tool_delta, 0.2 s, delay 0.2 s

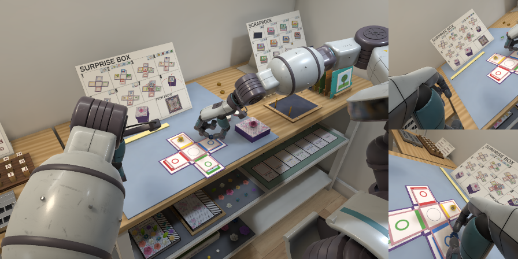R 65 691 855, -1 100 2, -95 -2 32, 4, tips 24 41 133, 26 76 135, 9 55 81. L -197 519 520, 0 100 0, 45 0 -89, 35, tips 23 -20 140, 23 -96 142, 9 -54 93. Base. Camera 1548, 0 61 79, 100 0 0

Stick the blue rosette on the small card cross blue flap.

R499500503500500500497t500502499i500498499m500499503 L500501500t500500500i500500500m500500500 B500500500
